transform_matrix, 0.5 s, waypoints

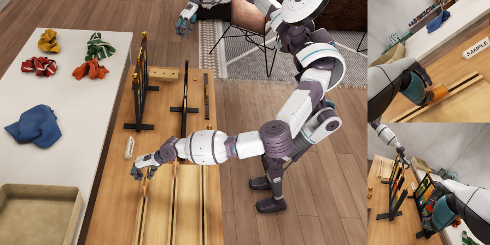R 619 -381 436, 12 11 -99, 73 67 17, 41, tips 21 27 153, 30 88 155, 6 88 154. L 891 407 118, 3 0 -100, -99 15 -3, 19, tips 21 -39 153, 30 -78 155, 6 -79 154. Base. Camera 884 1495 1453, -11 -73 -67, -99 11 4
right matrix: -0.675 0.727 0.123 0.619 0.737 0.666 0.114 -0.381 0.001 0.168 -0.986 0.436; gripper: 0.041; thumb: 0.021 0.027 0.153; index: 0.030 0.088 0.155; middle: 0.006 0.088 0.154
left matrix: -0.154 -0.987 0.033 0.891 -0.988 0.154 -0.001 0.407 -0.004 -0.032 -0.999 0.118; gripper: 0.019; thumb: 0.021 -0.039 0.153; index: 0.030 -0.078 0.155; middle: 0.006 -0.079 0.154
base: 0.000 0.000 0.000

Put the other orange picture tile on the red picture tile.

right matrix: -0.676 0.727 0.123 0.619 0.737 0.666 0.115 -0.381 0.001 0.168 -0.986 0.436; middle: 0.006 0.088 0.155
left matrix: -0.145 -0.989 0.034 0.891 -0.989 0.145 -0.001 0.407 -0.004 -0.033 -0.999 0.094; thumb: 0.021 -0.038 0.153; middle: 0.006 -0.078 0.154
